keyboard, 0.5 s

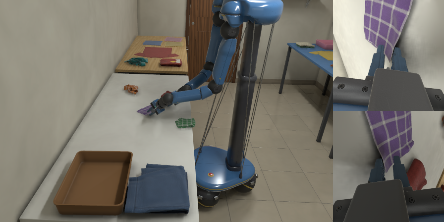R 29 923 1939, -54 70 47, -53 -72 45, 20. L -99 923 1788, -55 69 46, 53 72 -44, 18. Base. Camera 950, 1 45 89, 100 -2 0

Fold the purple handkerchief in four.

R> d15 r24 s13 z4 L> d15 r25 s13 z6
